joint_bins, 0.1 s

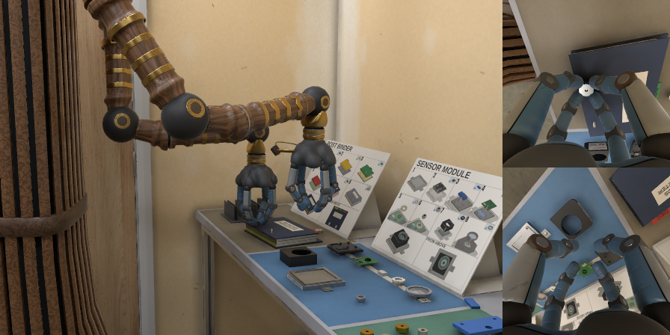R joints 24 30 -63 85 27 -98 17, 644 -49 159, -1 1 -100, 92 39 0, 40, tips 0 -30 179, 30 0 179, 0 29 178, -30 0 179. L joints -102 17 115 99 -15 -91 -136, 502 209 53, 0 0 -100, 53 85 0, 21, tips 0 20 179, 20 0 179, 1 -20 179, -20 -1 178. Torso joints 682. Base. Camera 419 -1686 525, 3 99 -16, 100 -3 0

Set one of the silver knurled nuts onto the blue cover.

128 128 128 128 128 128 128 52 128 128 128 128 128 128 128 128 128 128 128 128 138 136 127 129 121 131 154 33 128 129 127 128 128 128 128 127 128 126 128 127 128 128 128 128
